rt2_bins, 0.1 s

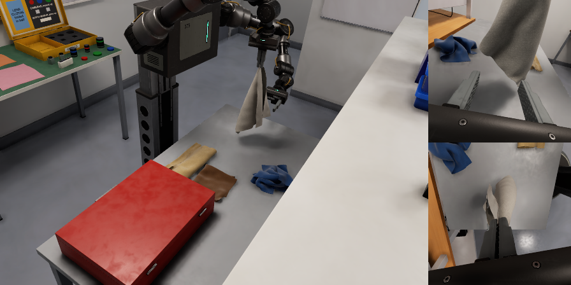R 453 23 406, 0 0 -100, -96 -29 0, 2. L 455 170 142, 12 -97 -22, -99 -12 0, 59. Base. Camera 1027 -1113 941, -45 66 -60, 80 60 7

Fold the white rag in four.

0 126 128 128 128 128 119 249 128 126 128 128 128 133 118 128 128 128
